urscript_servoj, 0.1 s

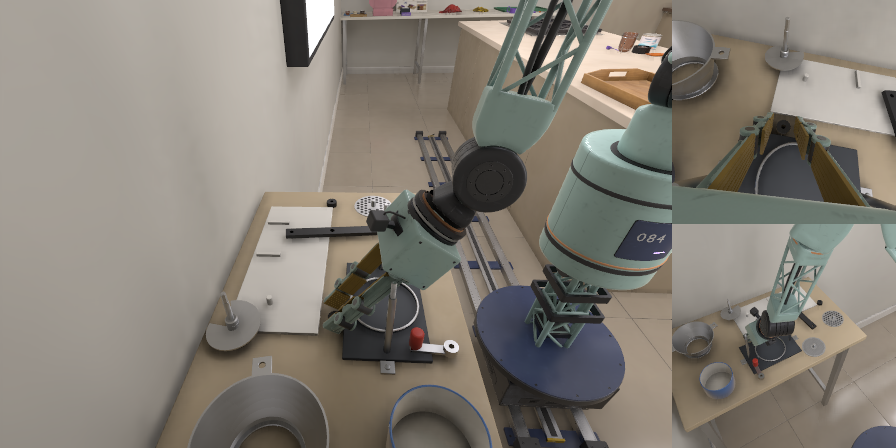R joints 56 46 119 48 -24 160, 415 -746 35, 3 -59 -81, -100 -6 0, 42. Torso joints 151. Camera 810 -715 527, -80 -6 -60, -6 100 -2
servoj([0.9713, 0.7974, 2.0780, 0.8418, -0.4213, 2.7991])
rq_move(194)
set_torso([0.151])

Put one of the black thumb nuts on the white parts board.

servoj([0.9739, 0.8048, 2.0756, 0.8227, -0.4255, 2.8153])
